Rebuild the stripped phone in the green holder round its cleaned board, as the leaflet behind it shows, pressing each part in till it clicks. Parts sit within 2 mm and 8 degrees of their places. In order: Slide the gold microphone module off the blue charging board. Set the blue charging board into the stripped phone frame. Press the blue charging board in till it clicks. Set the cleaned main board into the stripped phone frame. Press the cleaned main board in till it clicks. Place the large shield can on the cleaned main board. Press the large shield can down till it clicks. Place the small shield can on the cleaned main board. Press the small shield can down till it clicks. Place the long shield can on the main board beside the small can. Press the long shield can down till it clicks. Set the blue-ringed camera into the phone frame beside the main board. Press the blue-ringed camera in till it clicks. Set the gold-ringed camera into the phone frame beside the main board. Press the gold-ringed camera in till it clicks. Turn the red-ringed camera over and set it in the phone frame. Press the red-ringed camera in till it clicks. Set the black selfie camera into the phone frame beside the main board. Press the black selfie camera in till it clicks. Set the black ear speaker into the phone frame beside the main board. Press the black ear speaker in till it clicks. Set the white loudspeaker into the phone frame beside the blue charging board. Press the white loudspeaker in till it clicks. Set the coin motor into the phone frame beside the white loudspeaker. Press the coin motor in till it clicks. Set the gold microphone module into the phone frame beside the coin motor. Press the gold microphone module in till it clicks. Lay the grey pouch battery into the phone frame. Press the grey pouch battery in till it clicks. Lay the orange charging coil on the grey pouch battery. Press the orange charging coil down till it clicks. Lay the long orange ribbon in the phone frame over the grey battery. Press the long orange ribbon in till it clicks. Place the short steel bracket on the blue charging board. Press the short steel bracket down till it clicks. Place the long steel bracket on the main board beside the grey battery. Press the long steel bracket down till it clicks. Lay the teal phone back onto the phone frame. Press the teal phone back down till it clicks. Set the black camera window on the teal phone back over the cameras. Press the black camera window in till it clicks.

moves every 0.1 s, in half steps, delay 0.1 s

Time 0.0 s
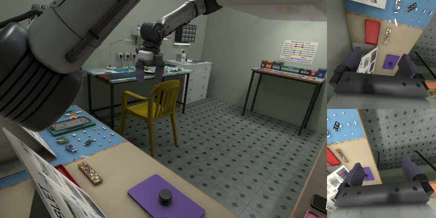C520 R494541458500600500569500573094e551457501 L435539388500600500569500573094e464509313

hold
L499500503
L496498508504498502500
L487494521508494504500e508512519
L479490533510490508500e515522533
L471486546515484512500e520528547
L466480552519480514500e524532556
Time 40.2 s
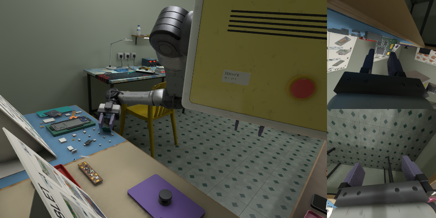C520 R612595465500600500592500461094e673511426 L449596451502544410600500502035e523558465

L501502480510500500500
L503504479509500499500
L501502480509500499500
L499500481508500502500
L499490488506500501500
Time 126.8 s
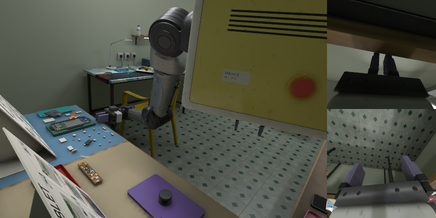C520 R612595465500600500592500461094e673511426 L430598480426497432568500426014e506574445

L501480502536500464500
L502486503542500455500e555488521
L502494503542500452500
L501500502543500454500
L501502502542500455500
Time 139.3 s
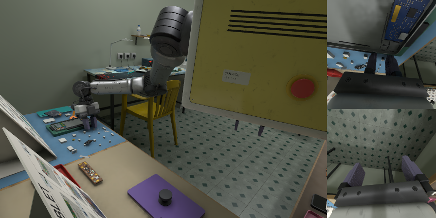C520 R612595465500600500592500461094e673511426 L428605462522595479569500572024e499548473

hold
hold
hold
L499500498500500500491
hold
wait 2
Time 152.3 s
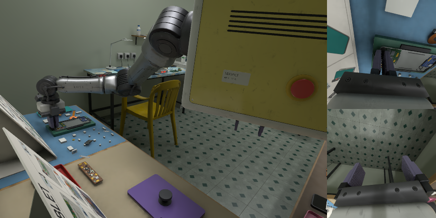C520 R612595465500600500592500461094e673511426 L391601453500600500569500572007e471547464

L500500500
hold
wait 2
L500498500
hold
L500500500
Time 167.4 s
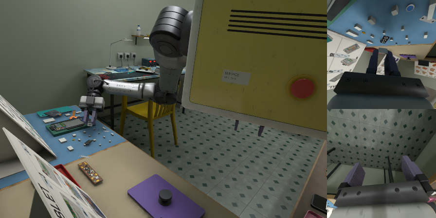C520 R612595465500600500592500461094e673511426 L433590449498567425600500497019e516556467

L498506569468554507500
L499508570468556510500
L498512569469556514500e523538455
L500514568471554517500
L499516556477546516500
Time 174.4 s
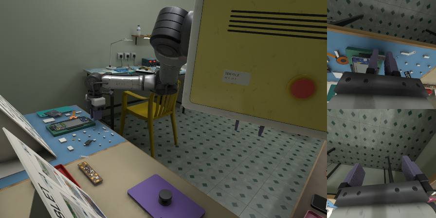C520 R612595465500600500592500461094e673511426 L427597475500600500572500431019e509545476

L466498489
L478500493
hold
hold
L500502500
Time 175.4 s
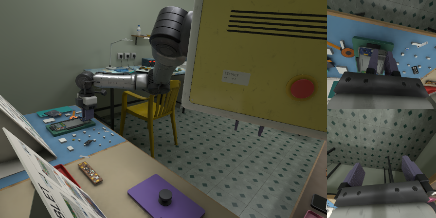C520 R612595465500600500592500461094e673511426 L422598473500600500572500431019e503546475

L501514502
L501510502
L500508500
hold
L500502500500500500510
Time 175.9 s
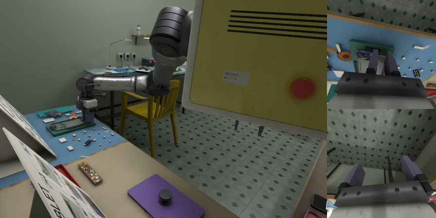C520 R612595465500600500592500461094e673511426 L422601473500600500572500431019e503547474

L500502500500500500503
hold
L500500500
L500498500
hold
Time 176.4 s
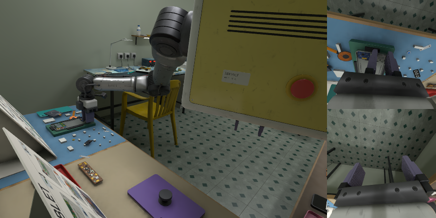C520 R612595465500600500592500461094e673511426 L422601473500600500572500431022e503547474

L500498500
hold
hold
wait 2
L487500487500500500478
L475500478
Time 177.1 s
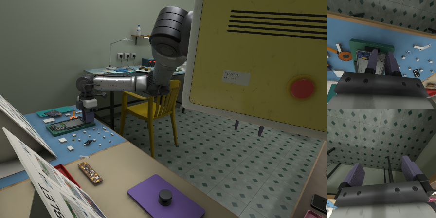C520 R612595465500600500592500461094e673511426 L421601473500600500572500431022e502548474

L478500481
hold
hold
hold
L500502500
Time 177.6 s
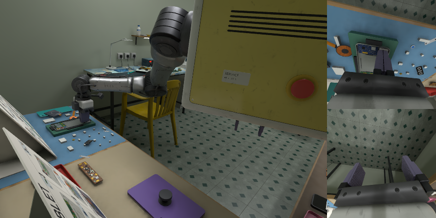C520 R612595465500600500592500461094e673511426 L419601470500600500572500431000e500548473

L499504498
L500508500
L500512500
L500516500
L502520499
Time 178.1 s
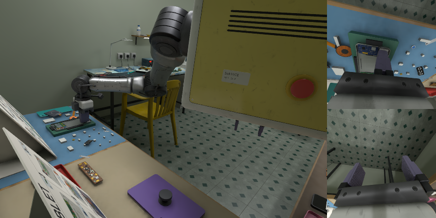C520 R612595465500600500592500461094e673511426 L418601470501600500572500431000e499549473

hold
L502518499
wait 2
L502508499
L503496498498500504526e508496504
L513486491491500511500e529498504
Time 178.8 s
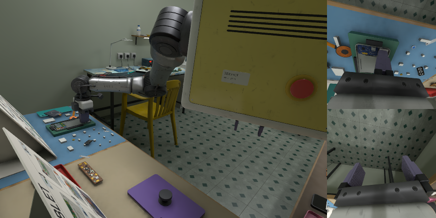C520 R612595465500600500592500461094e673511426 L418601470500600500572500431000e500548473

L525476483481500518500
L546478471468500531500
L560484460459500540500
L561494461460500537500
L546500469466500532500
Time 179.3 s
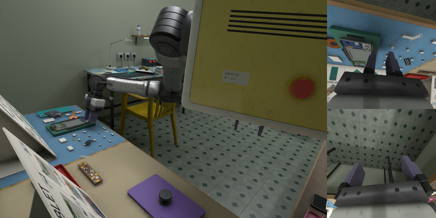C520 R612595465500600500592500461094e673511426 L430597463475593473572500431026e523555468

L527502479477500523500
L517504486485500513500
L508504494
hold
hold
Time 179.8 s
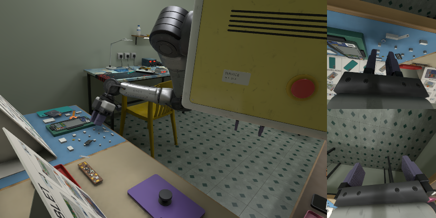C520 R612595465500600500592500461094e673511426 L435597460464586463572500431026e531558462

L500512500500500500490
L500522500
L500526500
L500522500
L500516500
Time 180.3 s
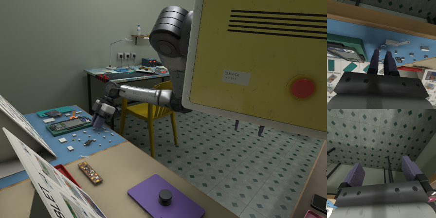C520 R612595465500600500592500461094e673511426 L434602460464586463572500431016e531560461

L500514500
L500510500
L500506500
L500502500
hold
L500502500500500500492
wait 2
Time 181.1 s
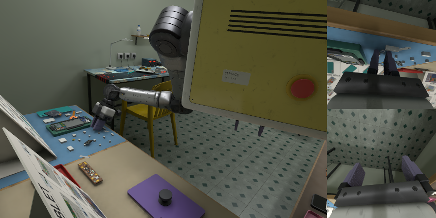C520 R612595465500600500592500461094e673511426 L434604460464586463572500431016e531560460

hold
hold
hold
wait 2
L502486499
L499470498500496500500e500484517
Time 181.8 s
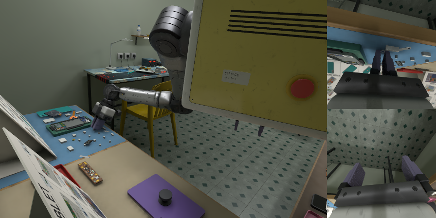C520 R612595465500600500592500461094e673511426 L435603460464586463572500431009e531560460

L491458504500474500500
L482458510500452500500
L477468513500440500500
L478482510500438500500
L480492509500438500500
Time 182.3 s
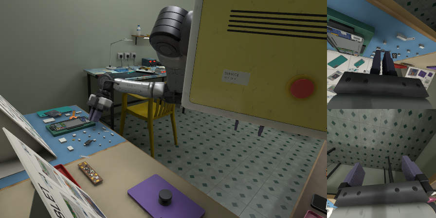C520 R612595465500600500592500461094e673511426 L431595462482586452594500465009e520552471

L480494509500440500500
L479494512500440500500
L478498510500438500500
L480500509500438500500
L480502509500440500500
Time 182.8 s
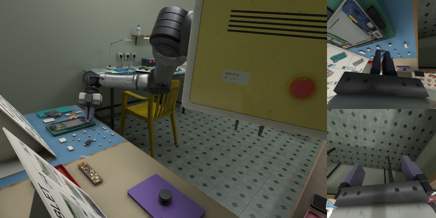C520 R612595465500600500592500461094e673511426 L425594464510586449598500520009e501544476

L482502510500448500500
L486502507502458499500
L492502506502472499500
L497502502500484500500
hold
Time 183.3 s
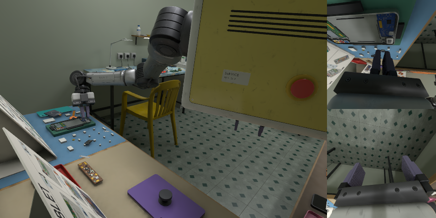C520 R612595465500600500592500461094e673511426 L422594466527585455586500551009e489540477

L500500500
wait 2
L500508500
L502518499
L502520499
L502516499
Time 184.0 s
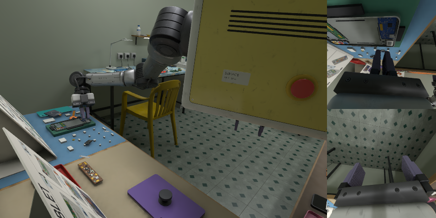C520 R612595465500600500592500461094e673511426 L422597466527585455586500551009e489541476

L500510500
L500508500
L500506500
L499504498500498500503
hold
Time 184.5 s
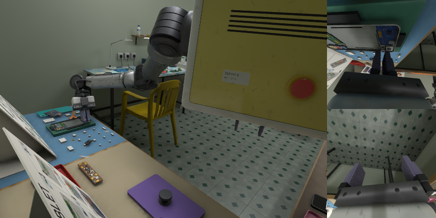C520 R612595465500600500592500461094e673511426 L422599466527585455586500551009e489542475

L500500500500500500500
L500498500
L500496500
hold
L500498500
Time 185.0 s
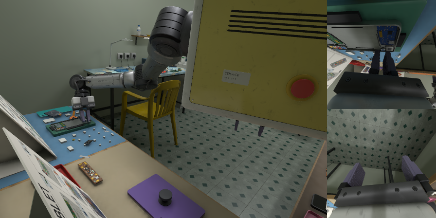C520 R612595465500600500592500461094e673511426 L422598466527585456586500552012e489542475

hold
hold
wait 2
L495504506516490513488
L486506512531482525500e518480516
L483508514540478531500
